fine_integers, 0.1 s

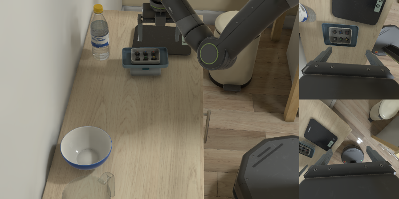R 599 25 277, 0 0 -100, 0 -100 0, 110. L 480 379 162, 1 1 -100, -63 -78 -1, 110. Camera -496 1286 1172, 53 -48 -70, -65 -76 2
59928,2545,27721,31397,-13,-37,11000,48031,37920,16187,-29547,10460,-57,11000

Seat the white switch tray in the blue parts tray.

done
